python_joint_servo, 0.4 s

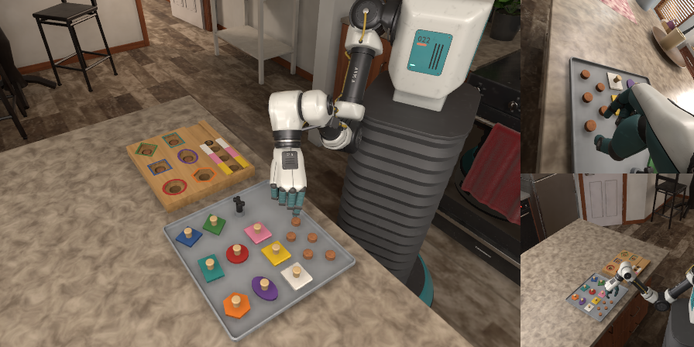R joints 31 -6 108 14 -105 -24, 528 -145 60, 0 0 -100, 84 54 0, 17, tips 15 24 124, 16 70 125, 6 44 74, -10 40 66, -22 39 60. Torso joints 376. Base. Camera 1086 105 662, -66 -40 -64, -51 86 -1
arm.servo_j([0.548, -0.098, 1.877, 0.240, -1.832, -0.412])
arm.gripper.move(0.017)
arm.move_thumb(0.015, 0.024, 0.124)
arm.move_index(0.016, 0.070, 0.125)
arm.move_middle(0.006, 0.044, 0.074)
arm.move_ring(-0.010, 0.040, 0.066)
arm.move_little(-0.022, 0.039, 0.060)
torso.move(0.376)
base.move(0.000, 0.000, 0.000)

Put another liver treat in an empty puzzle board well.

arm.servo_j([0.527, -0.131, 1.855, 0.203, -1.792, -0.430])
arm.gripper.move(0.018)
arm.move_index(0.015, 0.070, 0.125)
arm.move_little(-0.021, 0.039, 0.060)
base.move(0.000, 0.000, 0.001)
